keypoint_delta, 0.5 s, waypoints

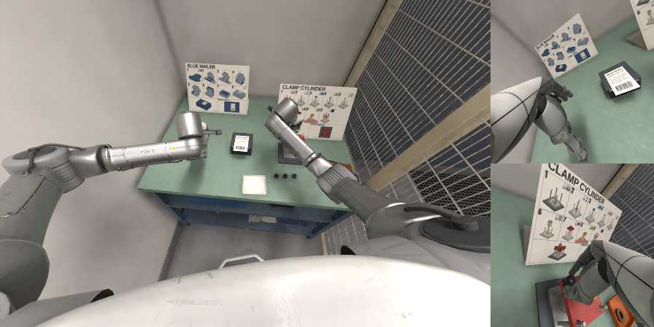R 236 617 643, 0 100 0, 73 0 68, 13, tips 15 30 134, 17 70 135, 7 47 72, -11 44 64. L -172 547 492, 0 100 0, 16 0 -99, 104, tips 9 10 133, 25 -112 135, 6 -113 135, -11 -113 131. Base. Camera 755, 0 82 58, 100 0 0

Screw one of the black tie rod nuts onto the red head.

R502501499531500485466501512t500498500i500504500m500500502r500500504 L502499500
